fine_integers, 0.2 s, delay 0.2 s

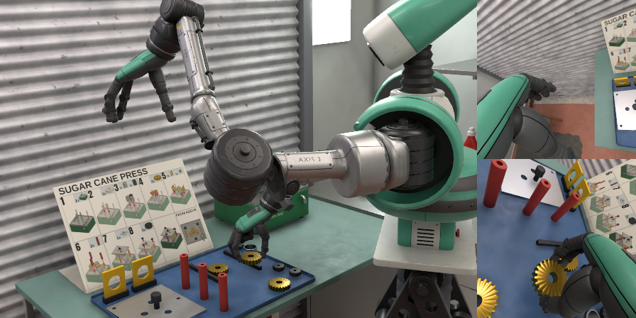R 423 -169 69, 0 0 -100, 89 45 0, 48, tips 15 14 124, 24 77 126, 6 76 125, -9 40 59, -21 40 53. L 505 208 526, 0 0 -100, -100 0 0, 96, tips 15 12 123, 21 -106 124, 4 -106 125, -13 -107 122, -28 -104 102. Base. Camera -48 1209 739, 33 -91 -26, -94 -33 -4
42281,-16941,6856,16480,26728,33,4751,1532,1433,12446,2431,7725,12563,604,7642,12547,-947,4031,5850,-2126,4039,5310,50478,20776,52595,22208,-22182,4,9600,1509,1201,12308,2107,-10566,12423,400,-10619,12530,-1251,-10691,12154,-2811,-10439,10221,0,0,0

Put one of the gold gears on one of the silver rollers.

44250,-24709,13187,18390,25448,72,3255,1696,4158,11866,2282,6350,12350,585,6188,12147,-1046,4186,5671,-2108,4100,5199,50455,20726,52608,22214,-22185,2,9600,1509,1201,12308,2107,-10566,12423,400,-10619,12530,-1251,-10691,12154,-2811,-10439,10221,5,8,0
